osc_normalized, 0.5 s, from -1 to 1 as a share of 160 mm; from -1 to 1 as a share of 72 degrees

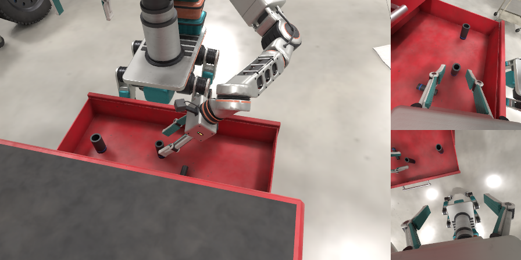R 494 -21 1052, 0 0 -100, 0 -100 0, 144. L 692 251 798, 12 -69 -72, -99 -17 0, 60. Camera 1174 497 1527, -58 -19 -79, -25 97 -5

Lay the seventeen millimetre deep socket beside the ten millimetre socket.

[0.000, 0.000, 0.000, 0.000, 0.000, 0.000, -1.00, 0.010, -0.060, -0.100, 0.005, -0.003, 0.000, 0.44]
